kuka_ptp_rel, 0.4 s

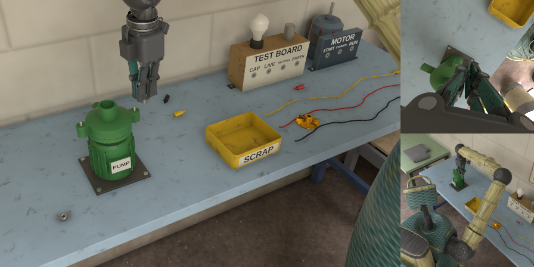R joints 129 10 70 87 -51 -82 -14, 694 153 1005, 1 0 -100, -99 15 -1, 3. Torso joints 414. Camera 108 717 1519, 47 -63 -62, -78 -63 5

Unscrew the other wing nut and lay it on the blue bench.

PTP_REL {A1 2.00, A2 2.50, A3 -0.95, A4 9.30, A5 0.20, A6 4.26, A7 8.11}
GRIP(0.0)
